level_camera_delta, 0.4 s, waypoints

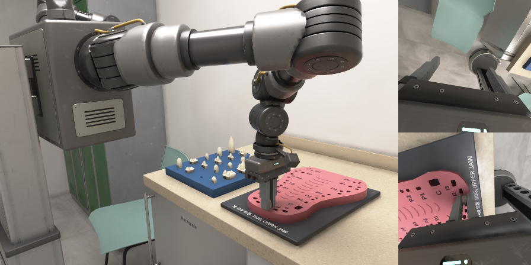R 151 352 707, 0 100 0, -80 0 -60, 11. L -360 132 1416, 0 100 0, 65 0 -76, 110. Base. Camera 400, -1 23 97, 100 5 0

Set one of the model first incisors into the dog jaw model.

R500500500500500500510 L500500500 B500500500
